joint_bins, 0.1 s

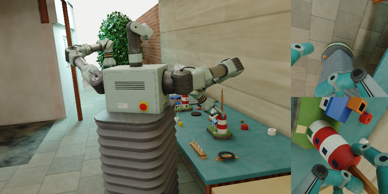R joints 98 39 -127 117 -160 117 -64, 476 -348 137, 24 -61 -75, 24 -71 66, 47, tips 0 27 108, 32 12 150, -30 14 149. L joints 133 56 -121 90 -108 119 -29, 474 402 386, -1 0 -100, 96 -28 -1, 77, tips 0 -26 104, 49 -28 147, -49 -28 146. Torso joints 415. Base. Camera -1028 -459 643, 90 36 -23, 36 -93 -7

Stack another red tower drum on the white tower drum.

128 128 128 128 128 128 128 95 128 128 128 151 136 130 107 137 130 128 128 128 128 128 128 128 136 128 128 129 128 128 128 128 128 128 128 128 128 128
